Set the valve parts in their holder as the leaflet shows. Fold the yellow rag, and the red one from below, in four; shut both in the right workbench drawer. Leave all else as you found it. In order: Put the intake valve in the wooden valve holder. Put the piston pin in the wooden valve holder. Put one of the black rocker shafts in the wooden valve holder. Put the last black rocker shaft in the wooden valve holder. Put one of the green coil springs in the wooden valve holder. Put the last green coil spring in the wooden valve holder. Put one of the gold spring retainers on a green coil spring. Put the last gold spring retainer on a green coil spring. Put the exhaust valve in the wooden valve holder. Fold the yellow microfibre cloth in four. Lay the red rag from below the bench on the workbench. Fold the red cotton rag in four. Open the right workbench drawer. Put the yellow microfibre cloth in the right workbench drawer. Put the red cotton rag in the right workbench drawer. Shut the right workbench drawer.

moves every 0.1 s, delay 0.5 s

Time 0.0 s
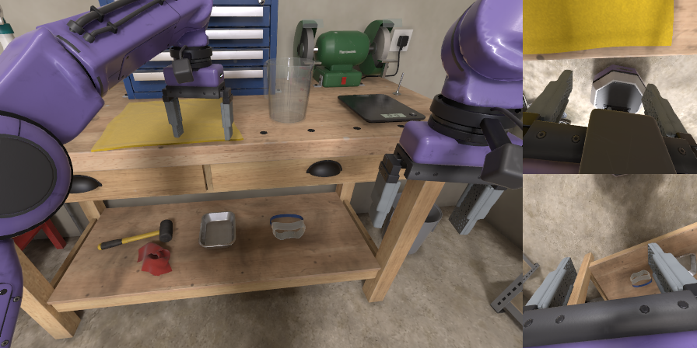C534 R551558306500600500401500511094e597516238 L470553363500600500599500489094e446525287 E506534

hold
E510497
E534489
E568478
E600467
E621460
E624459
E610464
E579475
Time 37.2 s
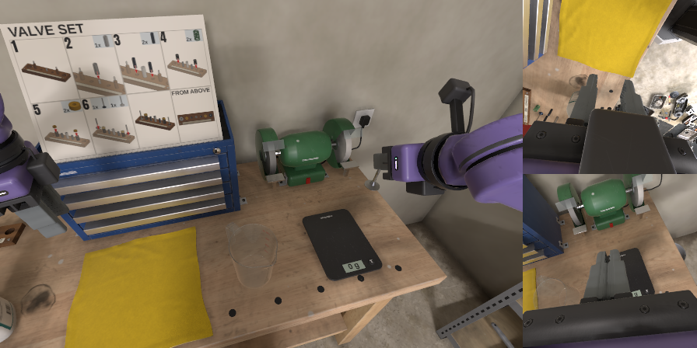C544 R562570330497564577600501503004e631561245 L421583316500600500537500407033e371555255 E503544

hold
hold
hold
hold
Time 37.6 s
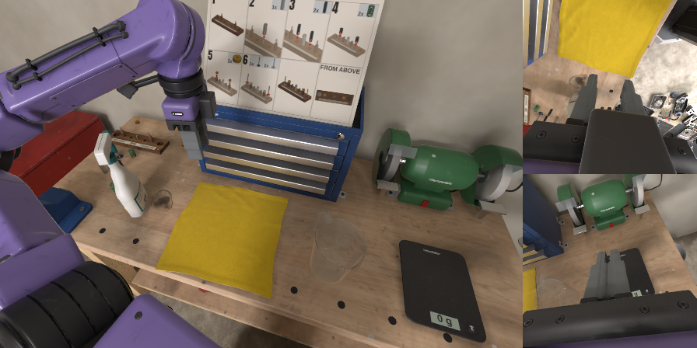C548 R604569287535564568588500453004e622560179 L474581344500600500486500401033e400554316 E533548

hold
B500500502
B500500506
B499500513
B499500520
B499500526
B498500532
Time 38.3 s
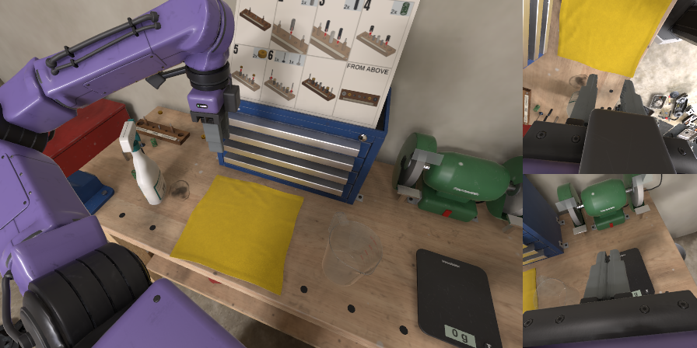C548 R606569284538564567587500450004e621559175 L478581345500600500483500401033e403554319 E535548

R499500501 L499500500 B497500539
B497500545
B498500550
L499500500 B497500555
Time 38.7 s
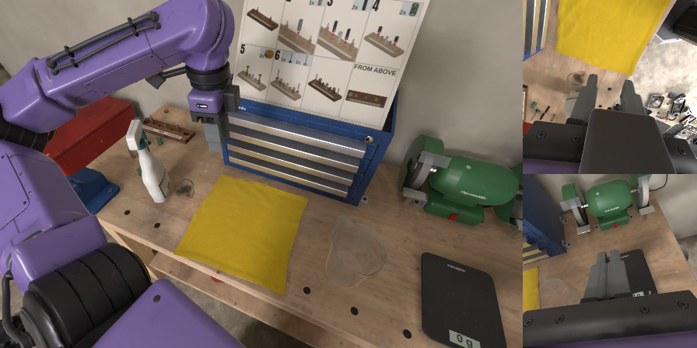C548 R606569284538564567587501450004e621560176 L478581345500600500483500401033e402554318 E535548

R500500501 L499500501500499500500 B496500560
L499500500 B496500565
B496500570
B496500574
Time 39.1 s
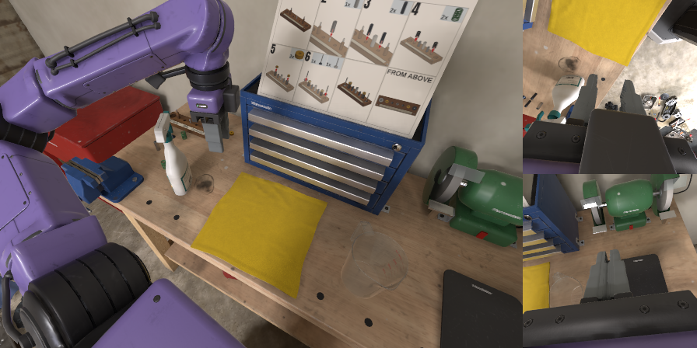C548 R606569284538564567587501450004e621559178 L478581345500600500483500401033e401554318 E535548

B495500577
B495500580
R499500500 B495500583
B495500585
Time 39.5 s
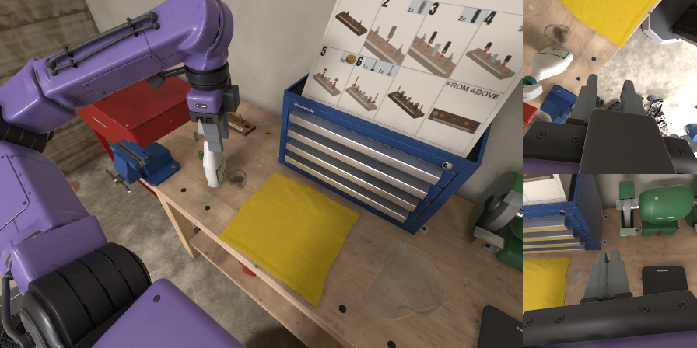C548 R606569284538564567587501450004e622559179 L478581345500600500484500401033e400554317 E535548

B495500587
B495499589
R500499500 B495499590
B494499590
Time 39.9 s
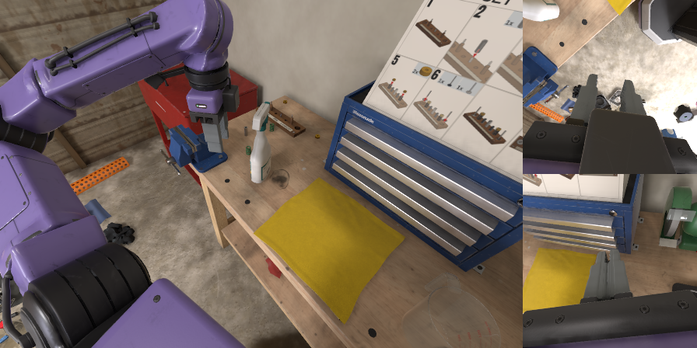C548 R606569284538564567587501450004e622559179 L478581345500600500484500401033e400554316 E535548

B494499590
L499499499 B495499589
B495499588
L500500500 B495499586
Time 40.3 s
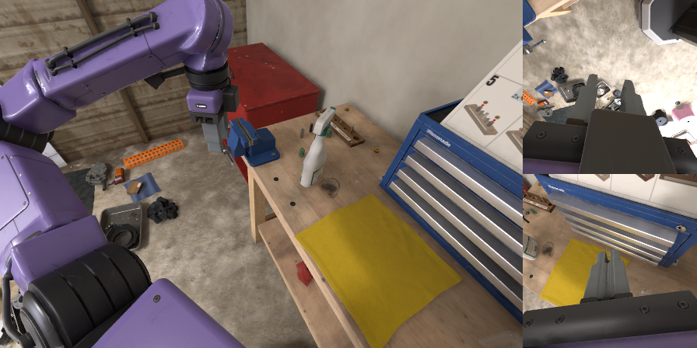C548 R606569284538564567587500450004e622559179 L478581345500600500484500401033e400554316 E535548

B495499584
B495500581
B495500578
R500500499 B496500575
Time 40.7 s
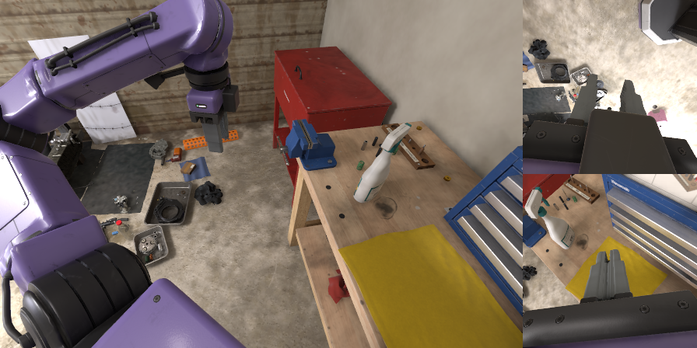C548 R606569284538564567587500450004e622559180 L478581345500600500484500401033e400554316 E535548

B496500572
B496500567
B496500562
B497500557
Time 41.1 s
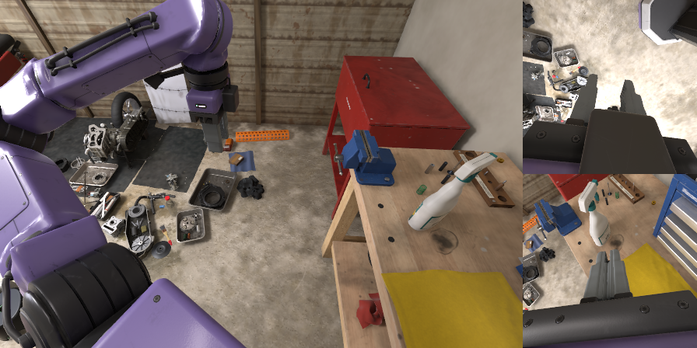C548 R606569284538564567587500450004e622559179 L478581345500600500484500401033e400554316 E535548

B497500552
R501500499 L501500500 B497500547
R501500499 B498500541
B498500535
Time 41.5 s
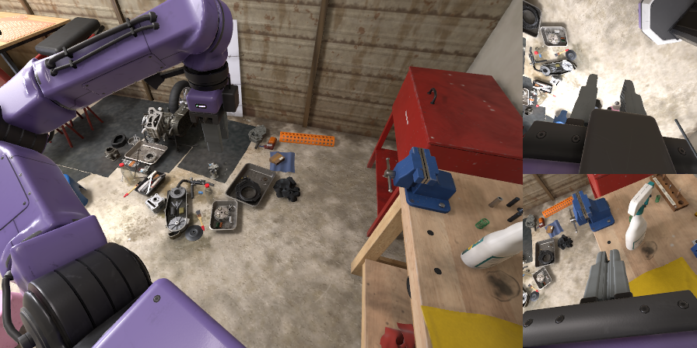C548 R606569284538564567587500450004e622559178 L478581345500600500484500401033e401554317 E535548

L501499500 B498500528
B498500522
L501499499 B499500515
R501500498 L502500500500501500500 B500500509
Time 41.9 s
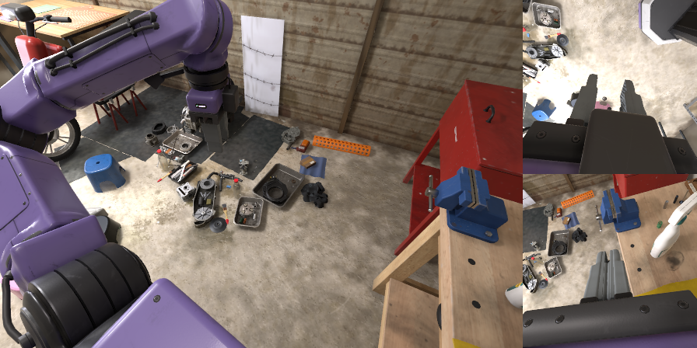C548 R606569284538564567587500450004e621559177 L478581345500600500484500401033e402554318 E535548

R501500499 L502500500 B501500503
B506500500
L501500500500500500500 B513500499
B522500500
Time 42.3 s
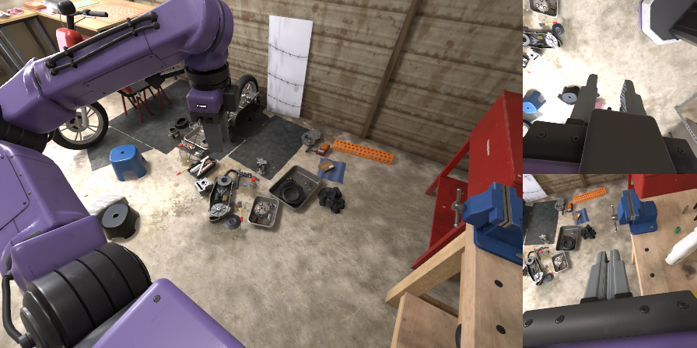C548 R606569284538564567587500450004e621559175 L478581345500600500484500401033e403554319 E535548

B530500500
B538500499
B545500499
B552500499
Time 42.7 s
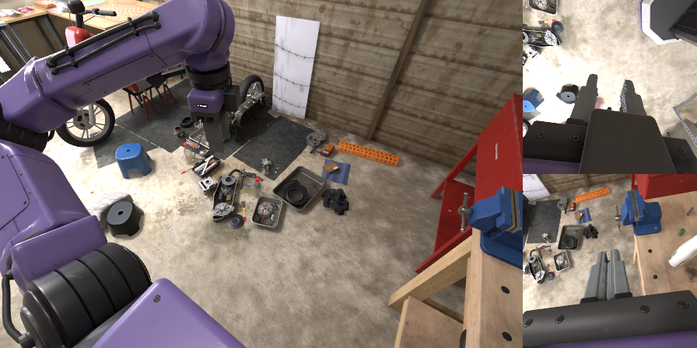C548 R606569284538564567587500450004e621560175 L479581345500600500483500401033e404554320 E535548

B558500500
B563500500
B567500500
B570500499
